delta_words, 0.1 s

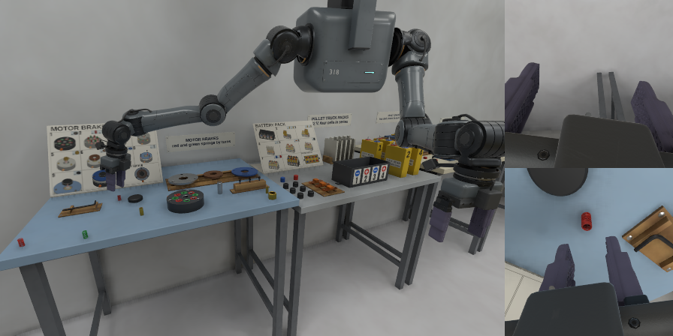R -517 335 830, -22 97 5, -24 0 -97, 34. L 453 294 454, 0 100 0, -99 0 -17, 94. Base. Camera 1238, 0 31 95, 100 0 0

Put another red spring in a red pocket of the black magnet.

R down 11 near 1 L right 0 B500500500
